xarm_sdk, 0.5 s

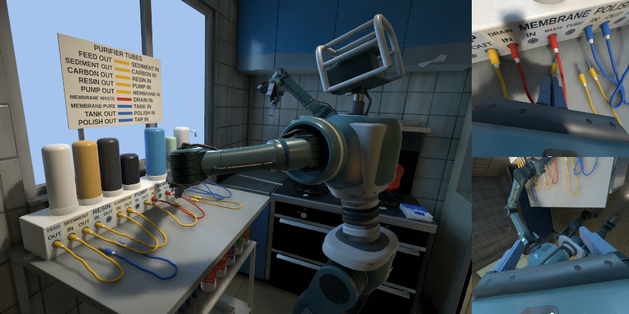R 451 -70 437, -32 65 -69, 35 -60 -72, 110. L 540 357 60, 46 -4 -89, -7 -100 1, 4. Base. Camera -293 778 431, 74 -64 -22, -65 -76 4
right.set_servo_cartesian([451.0, -69.8, 437.4, -133.7, -2.0, 28.2])
right.set_gripper_position(850)
left.set_servo_cartesian([540.3, 357.0, 60.3, 179.7, -27.2, -3.7])
left.set_gripper_position(28)
base.move(0.0, 0.0, 0.0)

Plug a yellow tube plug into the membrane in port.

left.set_servo_cartesian([560.1, 347.9, 32.9, 179.8, -26.8, -3.8])
left.set_gripper_position(167)
base.move(0.2, 0.0, 0.0)
